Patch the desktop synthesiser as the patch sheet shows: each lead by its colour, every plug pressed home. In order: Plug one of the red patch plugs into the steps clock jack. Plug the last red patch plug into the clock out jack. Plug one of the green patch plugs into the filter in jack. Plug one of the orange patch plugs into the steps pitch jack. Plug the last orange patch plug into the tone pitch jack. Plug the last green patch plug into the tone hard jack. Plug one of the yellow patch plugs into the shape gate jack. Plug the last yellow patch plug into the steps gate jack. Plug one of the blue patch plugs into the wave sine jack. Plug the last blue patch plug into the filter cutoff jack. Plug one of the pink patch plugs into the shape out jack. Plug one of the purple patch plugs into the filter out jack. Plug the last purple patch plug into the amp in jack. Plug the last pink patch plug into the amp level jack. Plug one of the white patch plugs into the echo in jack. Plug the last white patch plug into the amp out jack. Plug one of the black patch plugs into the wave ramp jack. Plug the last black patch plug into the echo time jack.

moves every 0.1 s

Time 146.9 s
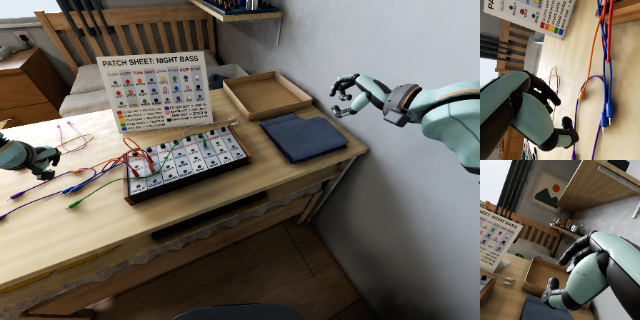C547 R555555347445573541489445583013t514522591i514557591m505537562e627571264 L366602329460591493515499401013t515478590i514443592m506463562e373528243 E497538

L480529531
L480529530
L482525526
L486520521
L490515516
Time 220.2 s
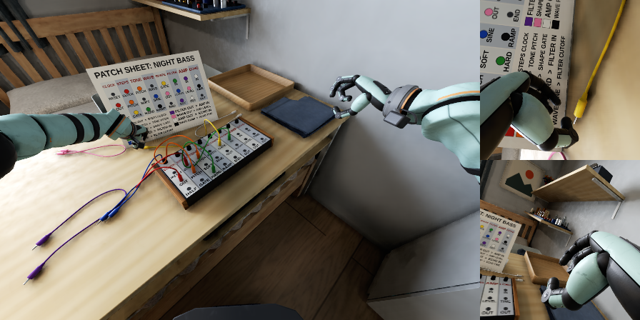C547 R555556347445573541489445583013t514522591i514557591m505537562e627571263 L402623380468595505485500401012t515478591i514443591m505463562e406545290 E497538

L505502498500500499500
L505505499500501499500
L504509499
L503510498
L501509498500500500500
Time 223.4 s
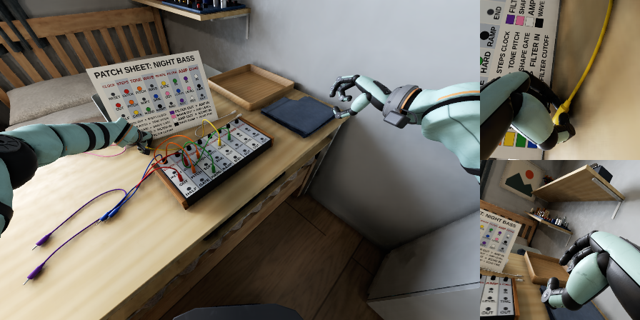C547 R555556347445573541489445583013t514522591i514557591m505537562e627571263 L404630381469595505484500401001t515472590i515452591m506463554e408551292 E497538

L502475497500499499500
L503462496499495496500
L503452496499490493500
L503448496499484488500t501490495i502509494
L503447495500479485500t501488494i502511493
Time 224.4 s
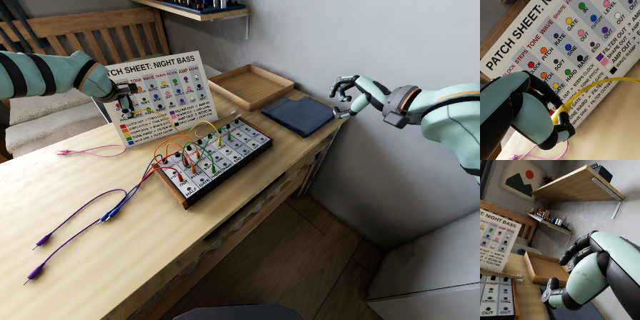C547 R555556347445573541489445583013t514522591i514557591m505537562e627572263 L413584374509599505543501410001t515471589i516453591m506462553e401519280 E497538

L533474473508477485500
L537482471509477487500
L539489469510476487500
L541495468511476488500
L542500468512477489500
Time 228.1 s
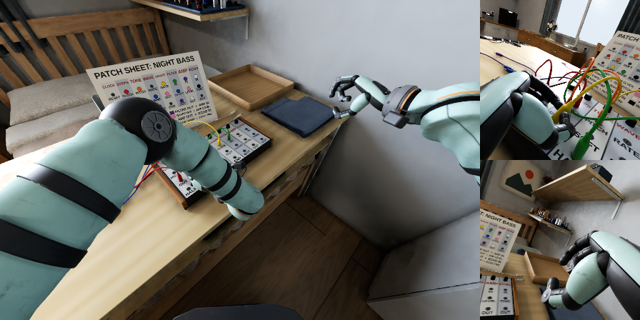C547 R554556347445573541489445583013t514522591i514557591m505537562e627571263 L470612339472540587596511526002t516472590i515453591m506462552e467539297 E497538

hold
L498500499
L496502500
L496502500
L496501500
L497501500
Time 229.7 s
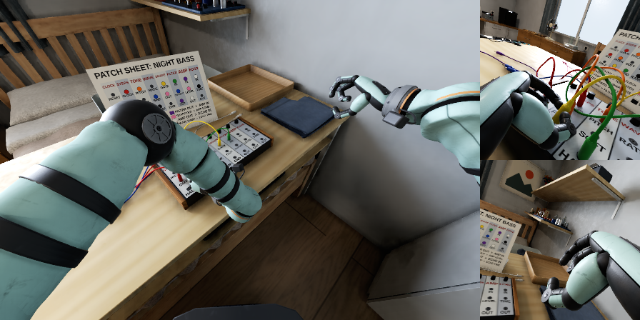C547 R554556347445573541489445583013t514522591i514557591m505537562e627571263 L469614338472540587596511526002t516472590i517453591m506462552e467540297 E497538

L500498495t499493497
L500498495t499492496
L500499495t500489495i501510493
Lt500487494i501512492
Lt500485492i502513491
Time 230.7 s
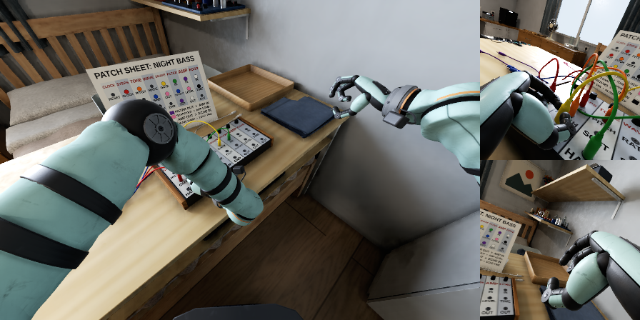C547 R554556347445573541489445583013t514522591i514557591m505537562e627571263 L469613337472540587596511526002t516472591i515453591m506462552e467539297 E497538

L500501497
L500502498
L500502499
L500503499
L500503498
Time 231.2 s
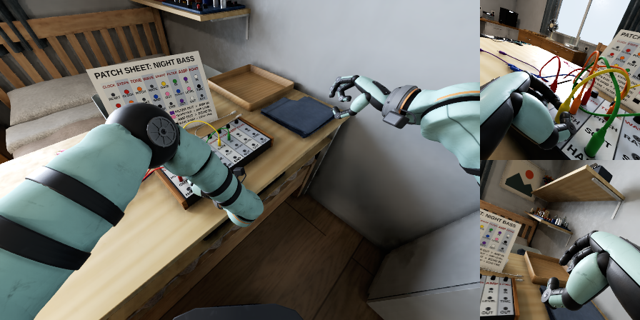C547 R554556347445573541489445583013t514522591i514557591m505537562e627572263 L469615337472540587596511526002t516471590i515452591m506462552e468541297 E497538

L500504499
L500505499
L500505499
L500504499
L500503499
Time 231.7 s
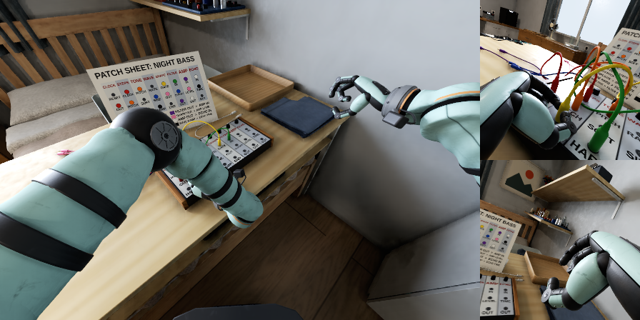C547 R554556348445573541489445583013t514522591i514557591m505537562e627572264 L469617337472540587596511526002t517471590i515452591m506462552e468542297 E497538

L500503499
hold
hold
L500501499t499491496i502510495
L500499499t499500500i500501500
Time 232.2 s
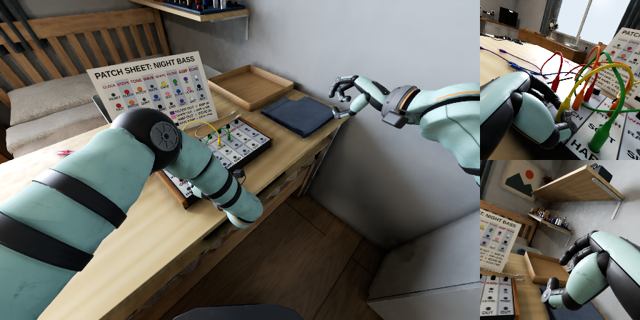C547 R554556348445573541489445583013t514522591i514557591m505537562e627572264 L469617337472540587596511526002t518471590i516452591m506462552e468543297 E497538

L500498499t500501500i500499500
L501496498t500502500i500498500
L502492493t500503500i500498500
L502488488t500503500i500498499
L503484486t499505501i499494500m500501504
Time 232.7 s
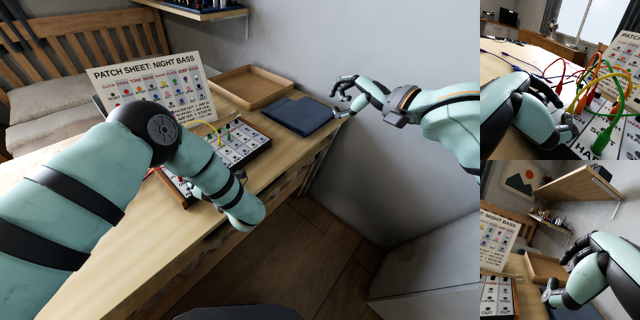C547 R554556347445573541489445583013t514522591i514557591m505537562e627571263 L471613333472540587596511525007t518475590i516449591m506462552e469539296 E497538

L503481484500500500500t498504500i499494500m500502506
L503478484t497503500m500502506e501483497
L503476486m500500505e499482497
L499476491m500499504
L494476494499500500500m500499503
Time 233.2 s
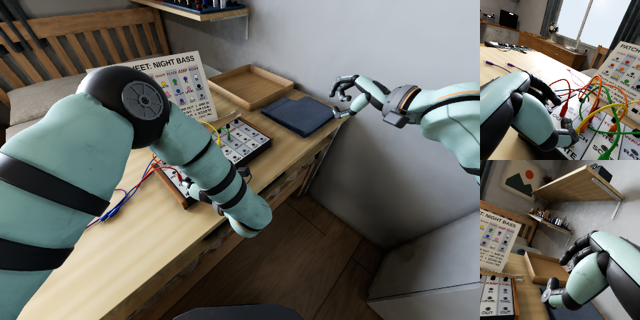C547 R554556347445573541489445583013t514522591i514557591m505537562e627571263 L472601326473541587596511525012t515478590i515444591m506464561e469529294 E497538

L487471493495501499500m500500502
L479466490490503497500
L470471486483505495500
L463481483477506495500
L459490482475507496500
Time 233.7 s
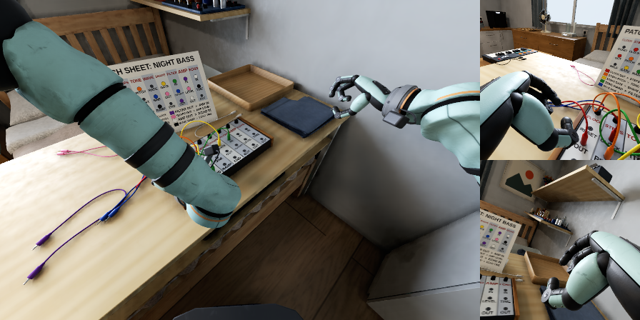C547 R554556347445573541489445583013t514522591i514557591m505537562e627571264 L458588319485567573599509513012t515478590i515443591m506464562e446509291 E497538

L459495482474508496500e431485484
L460497482474508497500e433491479
L460499482474508499500
L460501481474508500500
L461502481475508500500
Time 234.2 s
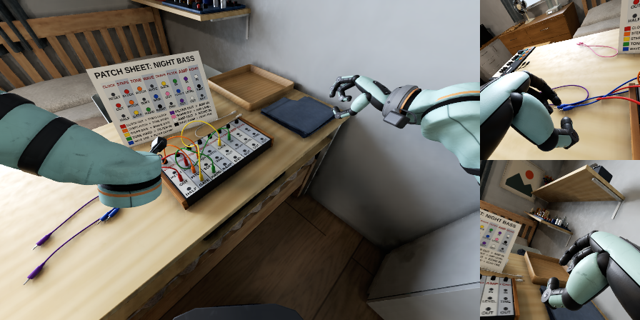C547 R555556347445573541489445583013t514522591i514557591m505537562e627572263 L436589307498595532600505492012t515478590i515443591m506464562e411502277 E497538

L466502484480506501500
L472503487485504501500
L480503490492502501500
L486502493498501501500e488505492
L492500496e493505497
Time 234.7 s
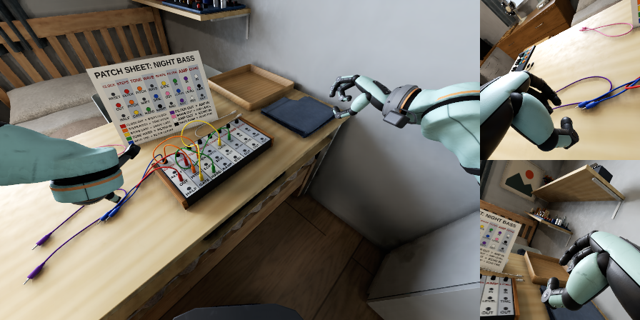C547 R555556347445573541489445583013t514522591i514557591m505537562e627571263 L424591301499599514599504485012t515478590i515443591m506464562e398503266 E497538

L498499498e498502501
hold
hold
hold
L499499499
B504498500
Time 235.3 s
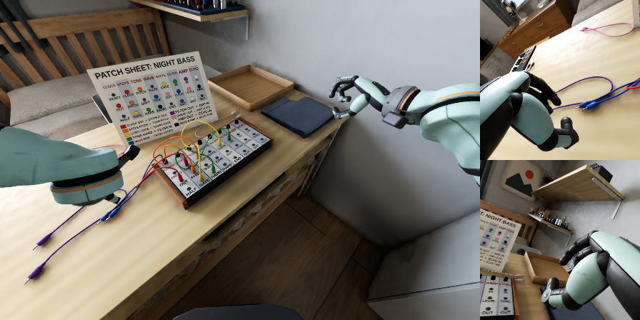C547 R555556348445573541489445583013t514522591i514557591m505537562e627572263 L424592301498599515599504485012t515478590i515443591m506464562e397504266 E497538

B514492499
B527484498
B536477497
B540475497
B539477498
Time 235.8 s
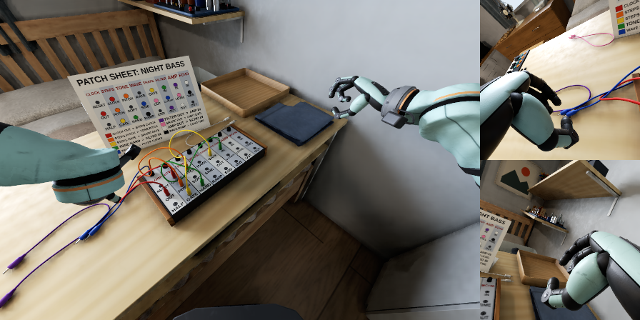C547 R555557348445573541489445583013t514522591i514557591m505537562e627572264 L424592301498599514599504485012t515478590i515443591m506464562e397504266 E497538

B531482498
B517489499
hold
hold
hold
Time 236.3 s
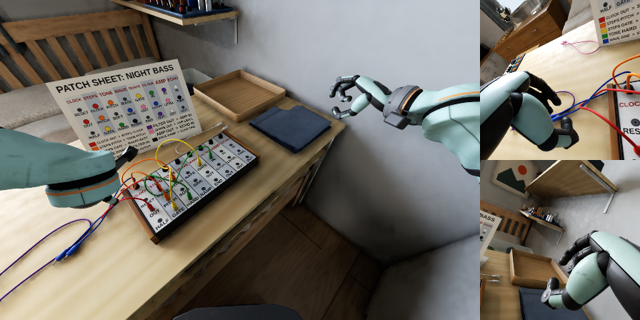C547 R554555347445573541489445583013t514522591i514557591m505537562e627571263 L424592300498599515599504486012t515478590i515443591m506464562e396504265 E497538

hold
hold
hold
hold
L499498496
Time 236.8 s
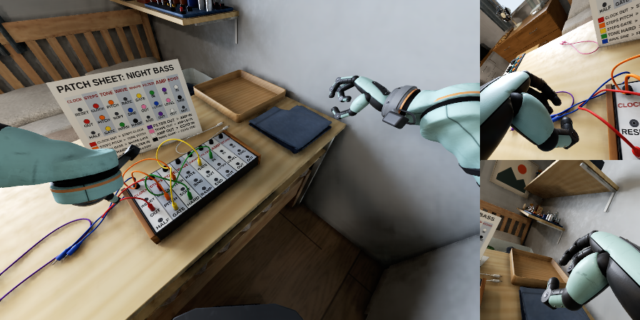C547 R555556347445573541489445583013t514522591i514557591m505537562e627572263 L424592301498599514599504486012t515478590i515443591m506464562e397504265 E497538

hold
hold
L498501500499500500500
L490510499494503502500e495509503
L476526496485506504500e489522506
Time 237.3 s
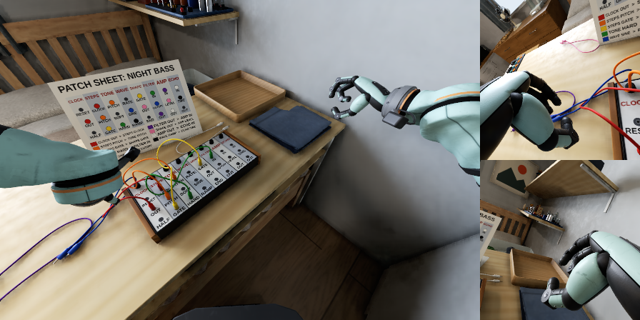C547 R555556348445573541489445583013t514522591i514557591m505537562e627572264 L422594300497599510599505483012t515478590i515443591m506464562e396505266 E497538

L461542490477509506500e482533506
L449551481471512508500e479540504
L444550473469512508500e477539498
L450542469472510506500e481533495
L464527473481507504500e489522496
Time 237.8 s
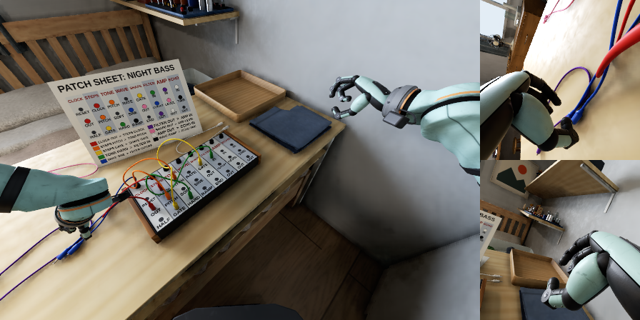C547 R555556347445573541489445583013t514522591i514557591m505537562e628571263 L397619287483590461593501463012t515478590i515443591m506464562e385524266 E497538

L483511485491504502500e495511498
L496501495e499504500
L500499499500500501500
hold
hold
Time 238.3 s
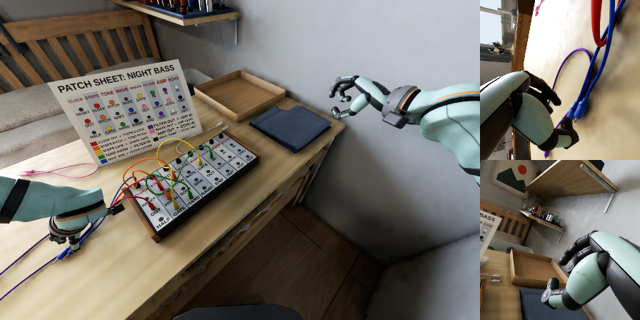C547 R555556348445573541489445583013t514522591i514557591m505537562e627572264 L392622284479586454591500460012t515478590i515443591m506464562e384527266 E497538

hold
hold
L501499499
L501499499
hold
hold
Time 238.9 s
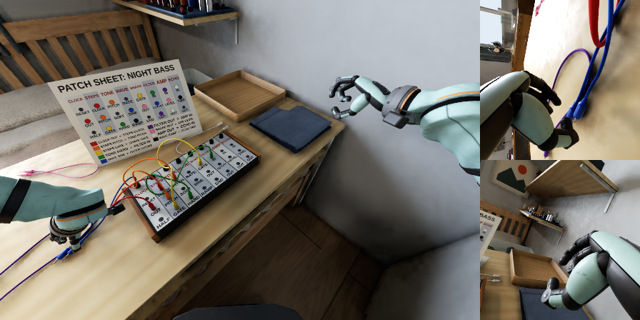C547 R555556348445573541489445583013t514522591i514557591m505537562e627572263 L392622284479587454591500460012t515478590i515443591m506464562e384527266 E497538

L501501498500498499500
L501503498500496499500
L501506498500496500500
L501508498501497500500
L501508498
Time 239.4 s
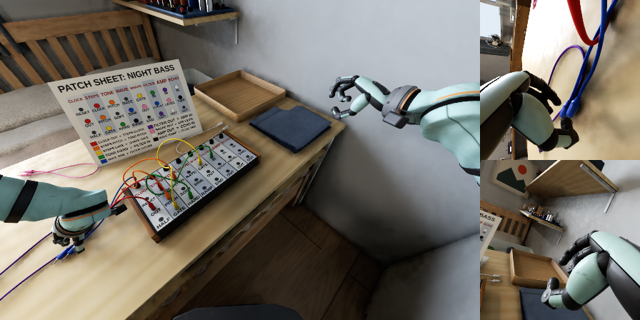C547 R555556348445573541489445583013t514522591i514557591m505537562e627572263 L393626283483587453594500465012t515478590i515443591m506464562e384529268 E497538

L501507499
L501505499
L501502498
L503501497
L505500497
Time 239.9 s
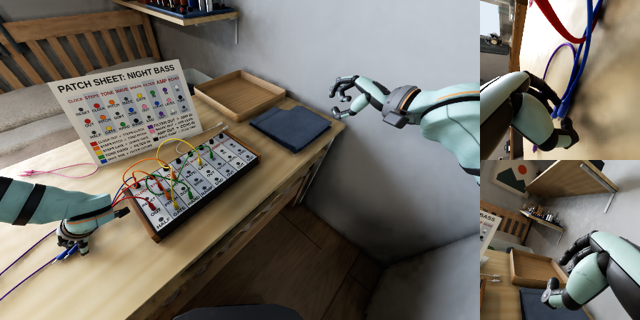C547 R555556348445573541489445583013t514522591i514557591m505537562e627572263 L394629283483587454594500465012t515478590i515444591m506464562e385532269 E497538

L505500497
L505501497
L505501497i499500500
L503502498
L501502499
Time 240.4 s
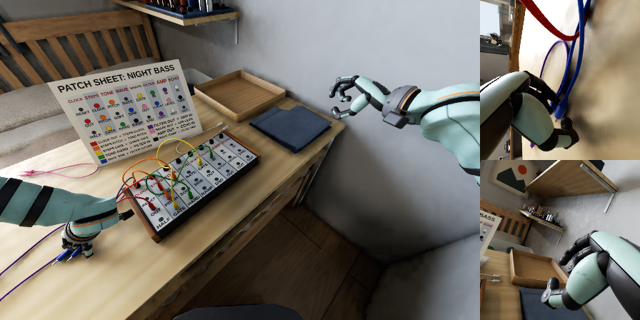C547 R555556348445573541489445583013t514522591i514557591m505537562e627572263 L396630282483587454594500465012t515478590i514443591m506464562e386533271 E497538

L500501499i500500501
hold
hold
hold
hold
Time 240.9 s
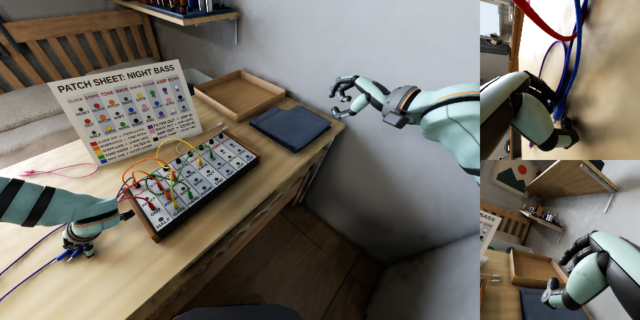C547 R555556348445573541489445583013t514522591i514557591m505537562e627572263 L397630282483587454594500465012t515478590i514443592m506464562e386533272 E497538

L498500499t500495500i501505500
L497500499500499500500
L497500500i501505500
L497500500i500505500
Lt500499500i500505500
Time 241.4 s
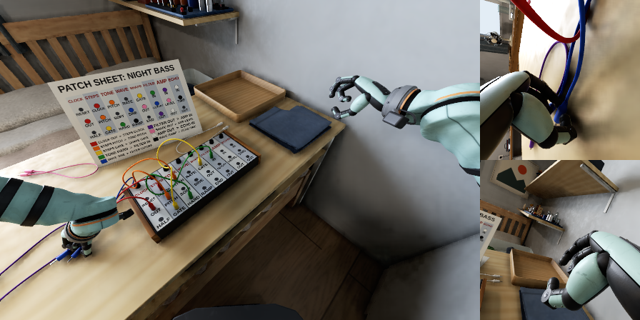C547 R555556348445573541489445583013t514522591i514557591m505537562e627572264 L395630282483587454594500466005t515473590i515449591m506464562e386533271 E497538

Lt500498500i501505500
Lt500498500i501505500
Lt500498498i500504498
Lt501490495i502511494m500500498
Lt502483490i504517489m500500497
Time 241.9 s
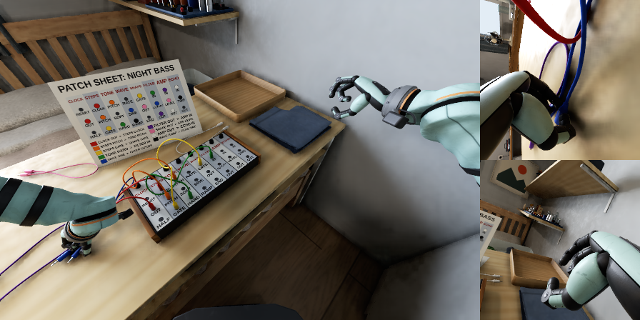C547 R555556348445573541489445583013t514522591i514557591m505537562e627572264 L395630282483587454594500466002t515472590i515452591m506464562e386533271 E497538

Lt502481489i504518487
Lm500500497
Lm500500497
L501493499
L502482499t503481489i504519487m500500497
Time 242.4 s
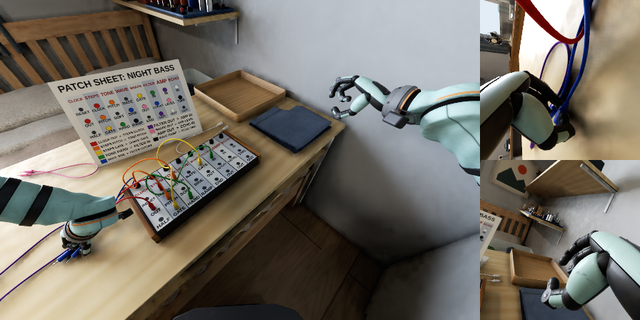C547 R555556348445573541489445583013t514522591i514557591m505537562e627572263 L396629282483587454594500466001t515472590i516452592m506464557e386532271 E497538

L502466501502498499500t502483490i503517489
L503452501506494497500t502485492i503515491m500500498
L505446501511490496500t502484491i503516489m500500498e484477460
L507445502516486496500t503482489i504517487m500499498e482487456
L512448506519483497500t503481489i504518487
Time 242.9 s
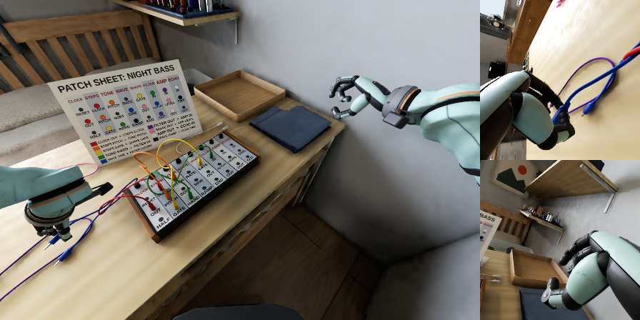C547 R555556348445573541489445583013t514522591i514557591m505537562e627572264 L398605284494595468598499479000t515471590i516453592m506463554e378521252 E497538

L519452511520483498500
L528461517520483499500
L537471521520482500500
L543480524520483501500e526485539
L545488526520483502500e534488547
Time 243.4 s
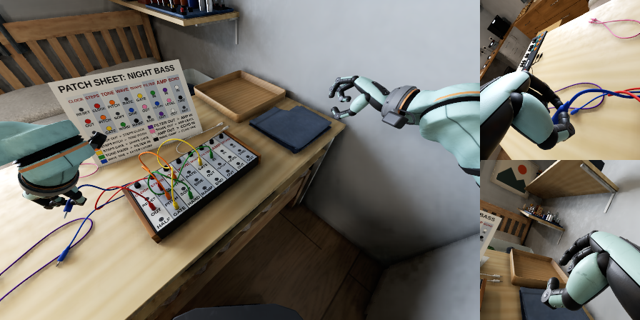C547 R555556348445573541489445583013t514522591i514557591m505537562e627572264 L415586296499600506599501512000t515471590i515453592m506463553e384514258 E497538

L546495526521483503500
L547500526521483504500
L547502526520483506500
L547503527519484507500
L548503528519484508500
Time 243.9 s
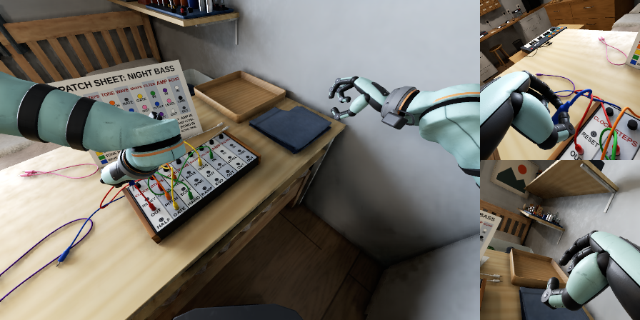C547 R555557348445573541489445583013t514522591i514557591m505537562e627572263 L440586313480590539590501544000t515471590i515453592m506463553e411515285 E497538

L548504528519484510500
L545503529518484511500e577507521
L540500532517484512500
L529512529517484513500
L515535521516484514500
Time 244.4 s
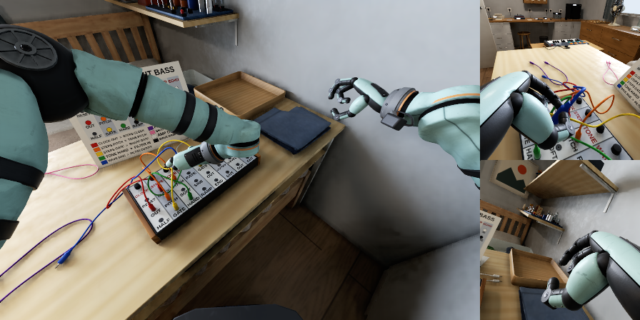C547 R554557348445573541489445583013t514522591i514557591m505537562e626572264 L461590331445565553570502571000t515471590i515453592m506463553e450523297 E497538

L507544513513486512500
L505541507510490510500
L504532503506495506500
L503522501503499502500
L501513500
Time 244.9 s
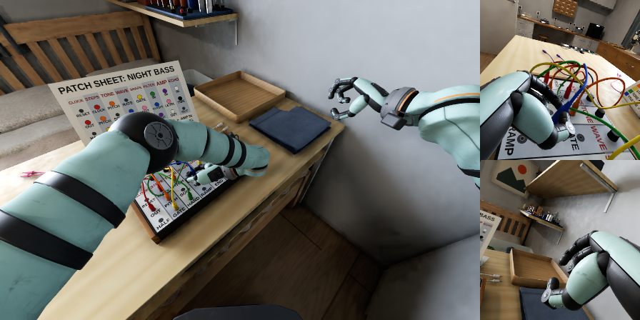C547 R554557348445573541489445583013t514522591i514557591m505537562e627572263 L464609335427547550557501582000t515471590i515453592m506463553e466545297 E497538

Lt502484490i504517488
Lt501488494i503513492m500499499
Lt500492496i502510494
hold
hold
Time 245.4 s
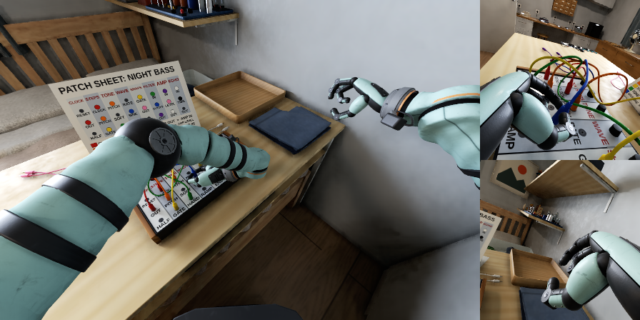C547 R554557348445573541489445583013t514522591i514557591m505537562e627572263 L464611336428547550557500582002t515471590i516453592m506462552e467547297 E497538

hold
hold
hold
hold
hold
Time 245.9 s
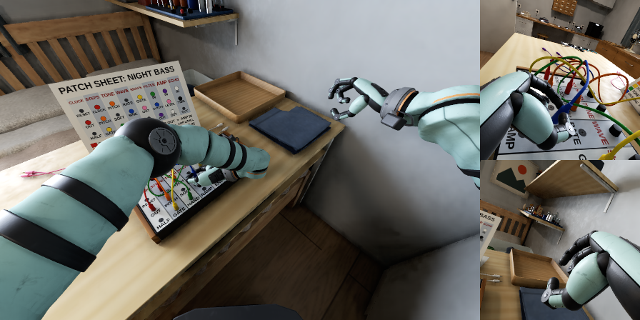C547 R554557348445573541489445583013t514522591i514557591m505537562e627572263 L464610336428547550557500582002t514471590i517453592m506462552e467547297 E497538

hold
hold
hold
hold
hold
